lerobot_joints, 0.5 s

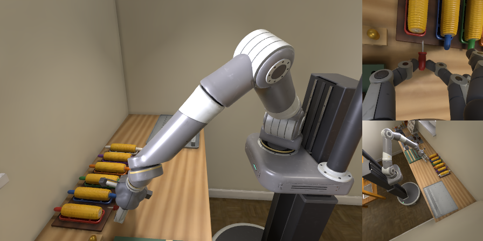R joints -53 44 -31 106 -20 24 128, 646 185 67, 43 -25 -87, -4 -97 25, 11, tips 0 -20 175, 30 95 176, 0 15 178, -30 103 173. Torso joints 810. Base. Camera 413 692 660, 4 -90 -43, -100 -4 1
{"j1.pos": -53.0, "j2.pos": 44.1, "j3.pos": -31.1, "j4.pos": 106.0, "j5.pos": -19.7, "j6.pos": 23.7, "j7.pos": 127.9, "grip.pos": 7, "thumb_x.pos": 0.0, "thumb_y.pos": -19.7, "thumb_z.pos": 175.5, "index_x.pos": 30.3, "index_y.pos": 95.4, "index_z.pos": 175.9, "middle_x.pos": 0.0, "middle_y.pos": 14.8, "middle_z.pos": 177.8, "ring_x.pos": -30.3, "ring_y.pos": 103.3, "ring_z.pos": 173.2, "t1.pos": 810.2, "forward.pos": 0.0, "left.pos": 0.0, "turn_left.pos": 0.0}

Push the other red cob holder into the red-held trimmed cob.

{"j1.pos": -54.0, "j2.pos": 48.4, "j3.pos": -32.0, "j4.pos": 103.6, "j5.pos": -17.9, "j6.pos": 20.8, "j7.pos": 131.2, "grip.pos": 0, "thumb_x.pos": 0.0, "thumb_y.pos": -11.3, "thumb_z.pos": 172.1, "index_x.pos": 30.3, "index_y.pos": 95.2, "index_z.pos": 176.0, "middle_x.pos": 0.0, "middle_y.pos": 1.0, "middle_z.pos": 172.7, "ring_x.pos": -30.3, "ring_y.pos": 108.4, "ring_z.pos": 169.7, "t1.pos": 809.7, "forward.pos": 0.0, "left.pos": 0.0, "turn_left.pos": 0.0}
